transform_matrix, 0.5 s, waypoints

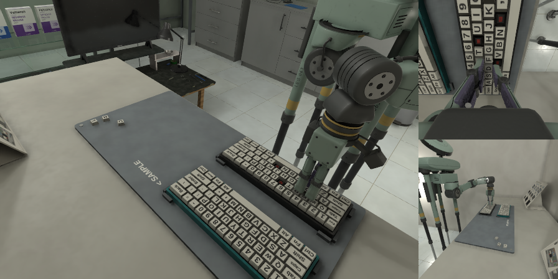R 541 204 55, 0 0 -100, -99 -14 0, 18. Camera 949 334 440, -51 -59 -62, -79 60 8
matrix: 0.139 -0.990 0.003 0.541 -0.990 -0.139 0.002 0.204 -0.002 -0.004 -1.000 0.055; gripper: 0.018

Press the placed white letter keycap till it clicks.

matrix: 0.139 -0.990 0.003 0.541 -0.990 -0.139 0.003 0.203 -0.003 -0.004 -1.000 0.060; gripper: 0.000
